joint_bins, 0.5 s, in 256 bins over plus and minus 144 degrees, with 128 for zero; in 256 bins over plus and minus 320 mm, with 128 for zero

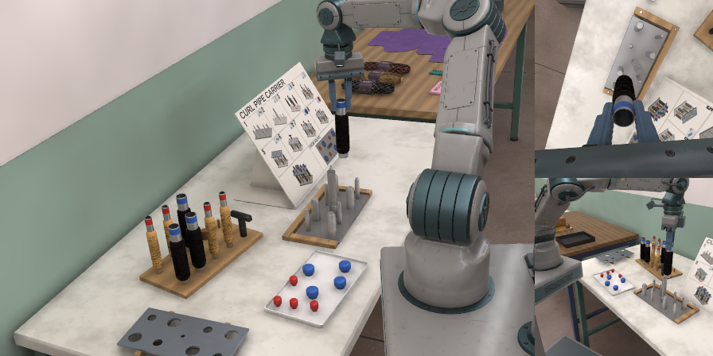R joints -69 -53 -104 82 -51 83 45, 244 -534 301, 0 0 -100, 99 15 0, 23. Torso joints 572. Base. Camera 193 993 906, 14 -88 -46, -99 -11 -10

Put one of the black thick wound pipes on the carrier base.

129 124 125 132 124 122 130 47 128 128 128 128
